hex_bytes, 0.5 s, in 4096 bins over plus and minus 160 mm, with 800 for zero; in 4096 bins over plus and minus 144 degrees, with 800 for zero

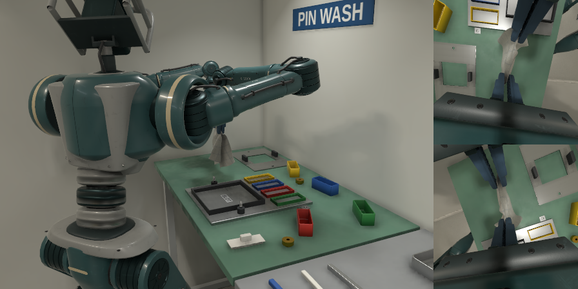R 2 298 1262, -9 93 36, 97 0 22, 3. L -14 298 1348, 7 97 -22, -97 1 -23, 8. Base. Camera 484, -1 27 96, 100 4 0

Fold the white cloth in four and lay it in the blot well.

800800800800800800F56800800800800800800F3D89285E73B
